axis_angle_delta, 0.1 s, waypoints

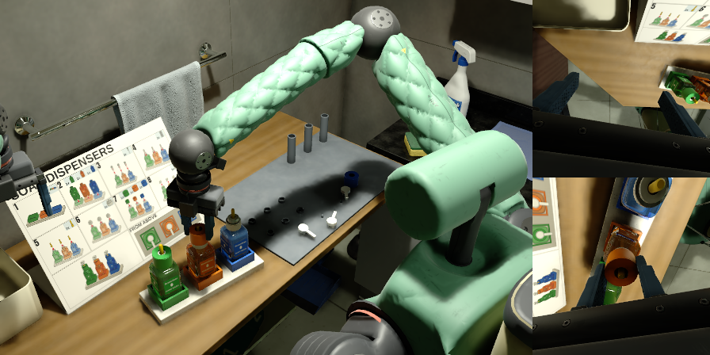R 532 227 980, 1 1 -100, -83 -56 -1, 40. L 598 557 1137, 0 0 -100, 0 -100 0, 110. Camera -268 643 1776, 64 -48 -59, -60 -80 -1

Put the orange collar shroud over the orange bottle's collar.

right position: 0.2 -0.1 -1.0; rotation: -0.01 0.01 -1.00 5.5; gripper: 3.3
left position: 0.1 0.0 -0.1; rotation: 0.90 -0.43 0.00 0.1
